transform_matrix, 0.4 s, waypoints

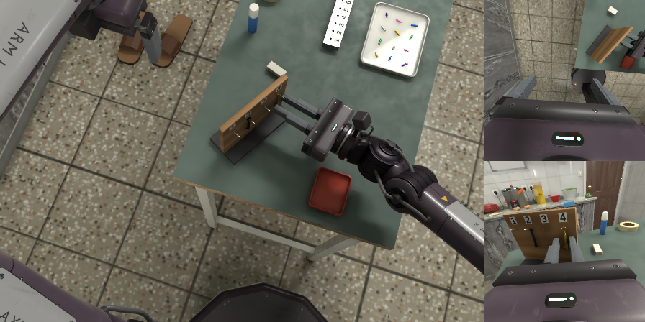R 556 169 80, 26 96 -6, 96 -26 -5, 20. L 457 412 349, 0 0 -100, 0 -100 0, 110. Camera 192 151 925, 26 7 -96, 31 -95 2
right matrix: 0.061 0.964 0.260 0.556 0.048 -0.263 0.964 0.169 0.997 -0.046 -0.062 0.080; gripper: 0.020
left matrix: 1.000 0.000 -0.002 0.457 0.000 -1.000 -0.002 0.412 -0.002 0.002 -1.000 0.349; gripper: 0.110

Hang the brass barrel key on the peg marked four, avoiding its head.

right matrix: 0.060 0.964 0.260 0.544 0.050 -0.263 0.964 0.140 0.997 -0.045 -0.064 0.088
left matrix: 1.000 0.000 -0.001 0.457 0.000 -1.000 -0.001 0.412 -0.001 0.001 -1.000 0.349
